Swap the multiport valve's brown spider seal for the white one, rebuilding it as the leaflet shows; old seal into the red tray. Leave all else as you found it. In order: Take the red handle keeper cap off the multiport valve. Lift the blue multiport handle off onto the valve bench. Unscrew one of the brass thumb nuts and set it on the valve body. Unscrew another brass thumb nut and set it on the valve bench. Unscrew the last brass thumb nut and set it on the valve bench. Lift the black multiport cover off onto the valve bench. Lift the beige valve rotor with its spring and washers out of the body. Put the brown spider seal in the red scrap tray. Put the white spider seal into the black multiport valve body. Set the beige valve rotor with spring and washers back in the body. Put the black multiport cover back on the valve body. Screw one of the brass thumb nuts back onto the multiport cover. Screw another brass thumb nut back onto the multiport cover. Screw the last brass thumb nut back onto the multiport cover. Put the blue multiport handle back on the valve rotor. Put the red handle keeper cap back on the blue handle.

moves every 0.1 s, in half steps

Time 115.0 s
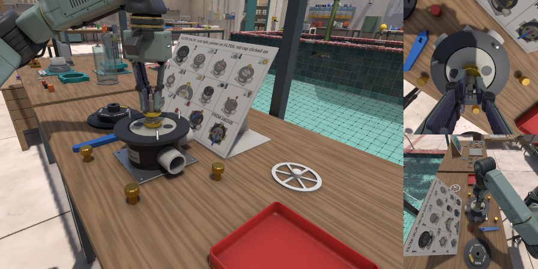C526 R472545380500600500596500470014e390516399

R500496500500594500500e502502501
R500490500500578500500e503500500
R500478500500560500500e499486494
R500466500500542500500e502480491
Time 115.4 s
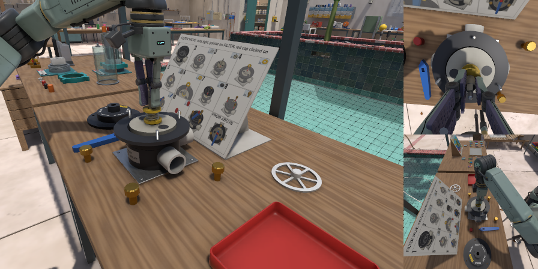C526 R472542380500600500567500426014e391515398

R500452500500522500500e508478491
R500448500e509478489
R500452500e506478489
R500460500
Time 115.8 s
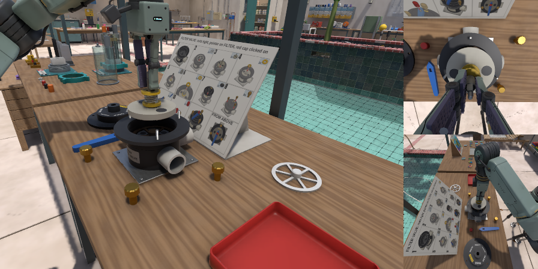C526 R472531380500600500562500422014e393511396

R500472500
R500486500
R500494500
hold
hold
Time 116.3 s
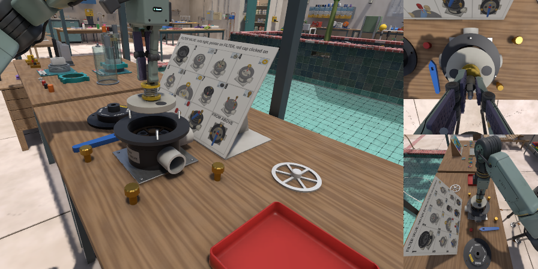C526 R472529380500600500562500422014e394509395

R507488485
R517480470
R529482449
R539494433
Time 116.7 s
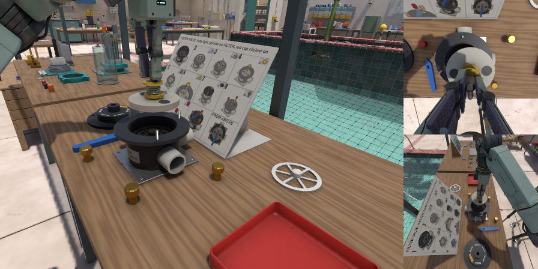C526 R476526373500600500562500422014e398506393

R545506423e545478483
R547516417e549480481
R547528414e552488483
R544538420e562510494
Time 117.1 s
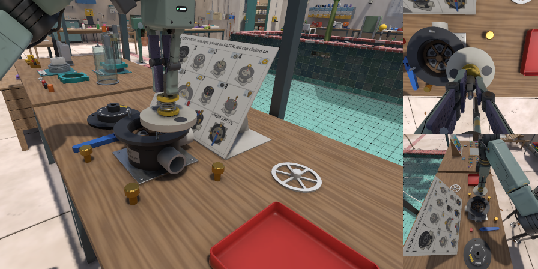C526 R485528358499600500562501422014e409502389

R542552426e568530501
R539562433
R530570444
R524576455
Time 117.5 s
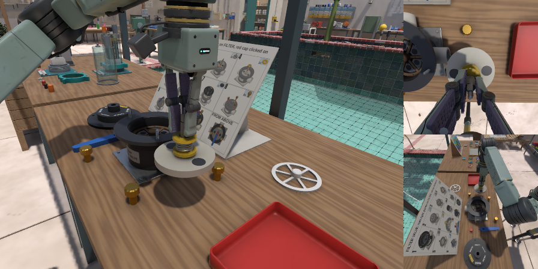C526 R494543341499600500562501422014e422507389

R516574471
R510568485
R505558491
R501546496
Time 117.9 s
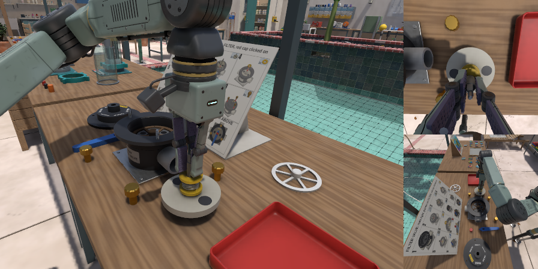C526 R497558336500600500562500422014e427513390

R500534500
R499524502
R500510500
R500502500500500500520
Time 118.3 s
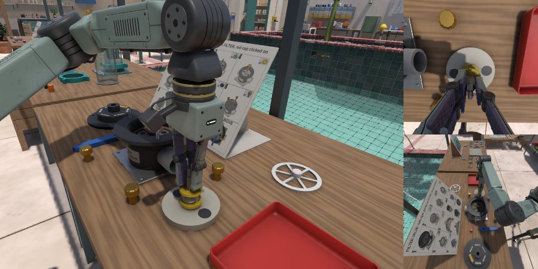C526 R497564336500600500562500422014e427515392

R500500500
hold
hold
hold
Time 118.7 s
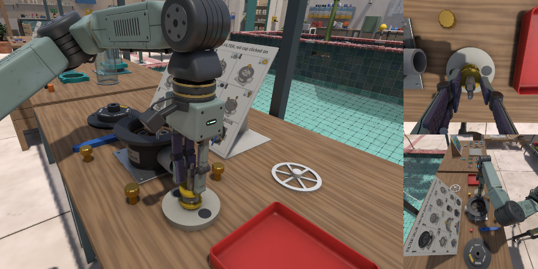C526 R497564336500600500562500422032e427515392

hold
hold
hold
R500480500
R500458500
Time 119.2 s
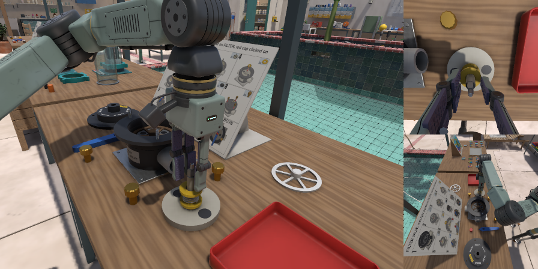C526 R497561336500600500562500422034e427515391

R500442500
R499436502e497470485
R493444515e486474491
R482458532
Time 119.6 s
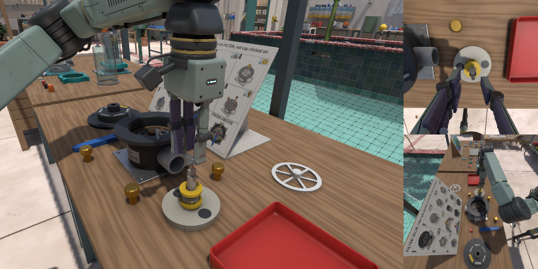C526 R496549338500600500562500422034e425509389

R470472553
R463482568
R456488580
R451494586
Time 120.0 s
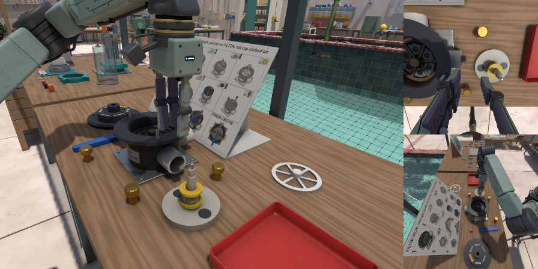C526 R487545354500600500562500422034e414511394

R449502588
R452506585e430522520
R457512576502502501500
R461516567
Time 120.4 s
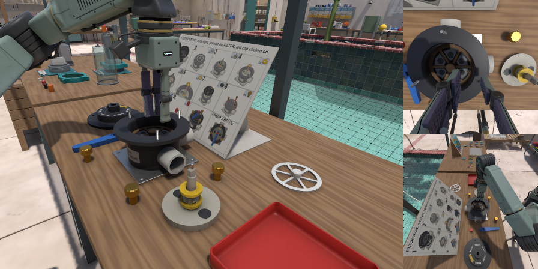C526 R478546369500600500562500422034e399517399

R469522554e451508504
R476524542e451492497
R484524526e467494496
R493524515
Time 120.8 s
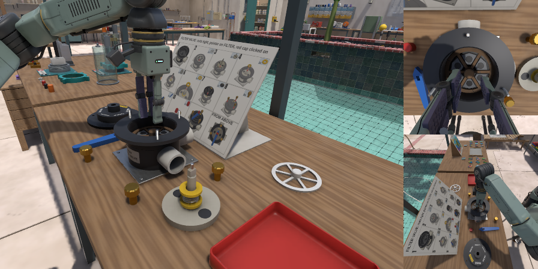C526 R472552379500600500562500421034e389518399

R498516506
hold
hold
hold
